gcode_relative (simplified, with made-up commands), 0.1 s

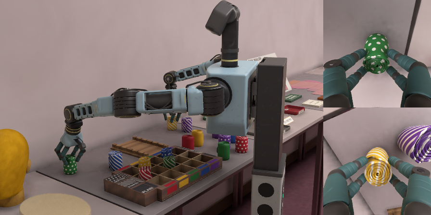R 457 -542 883, 0 0 -100, -78 63 0, 35, tips 19 -24 132, 19 27 131, -19 27 132, -19 -26 132. L 679 135 885, 30 -17 -94, 50 87 0, 36, tips 19 25 131, 19 -28 131, -19 -26 131, -19 26 131. Base. Camera -239 1597 1536, 32 -91 -25, -94 -33 -2

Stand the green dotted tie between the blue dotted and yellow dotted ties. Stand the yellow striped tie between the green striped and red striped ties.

T1 G91 G1 X0.1 Y-0.3 Z4.4 A0.0 B0.0 C0.0 S16.1
T1 M100 (thumb) 0.0 1.2 0.0
T1 M100 (middle) 0.0 -1.1 0.0
T1 M100 (ring) 0.0 1.6 0.0
T2 G91 G1 X0.3 Y-0.3 Z4.1 A0.0 B0.0 C0.0 S18.1
T2 M100 (thumb) 0.0 -1.5 0.1
T2 M100 (middle) 0.0 1.4 0.1
T2 M100 (ring) 0.0 -1.0 0.1
